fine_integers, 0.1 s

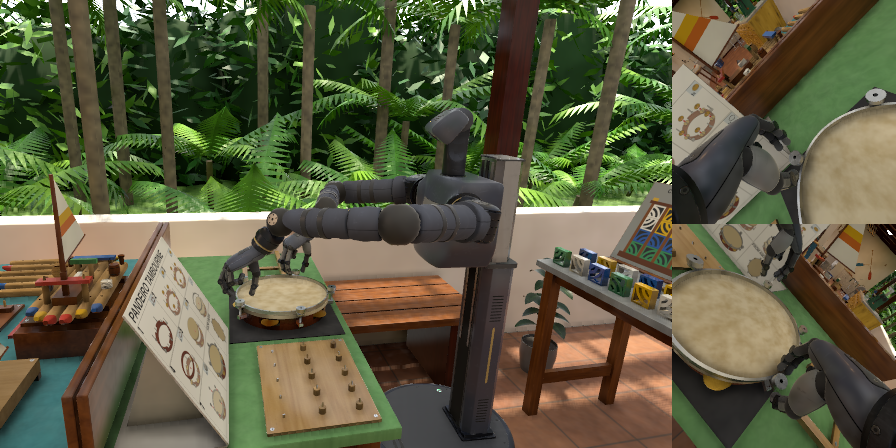R 535 -32 67, 5 2 -100, 92 39 5, 34, tips 15 22 124, 23 71 125, 6 72 126, -10 40 66, -22 39 60. L 697 185 95, 0 0 -100, -99 13 0, 38, tips 15 -20 125, 24 -74 126, 6 -73 125, -10 -40 66, -22 -39 60. Base. Camera 652 1300 581, -17 -95 -26, -99 17 4
53462,-3246,6661,17220,25929,672,3409,1480,2234,12387,2336,7082,12491,645,7205,12577,-1009,4005,6604,-2175,3944,5952,69712,18546,9465,20716,-23586,17,3812,1503,-2013,12464,2379,-7377,12553,601,-7272,12512,-979,-4049,6599,-2162,-3901,5953,0,0,0

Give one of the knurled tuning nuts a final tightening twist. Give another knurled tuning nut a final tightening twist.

53430,-3209,6692,17239,25922,670,3370,1436,2174,12384,2334,7040,12514,642,7186,12572,-1010,4008,6620,-2157,3945,5955,69721,18610,9121,20719,-23570,-1,3818,1488,-2029,12461,2452,-7439,12539,593,-7296,12470,-979,-4048,6603,-2145,-3902,5964,-1,0,-2
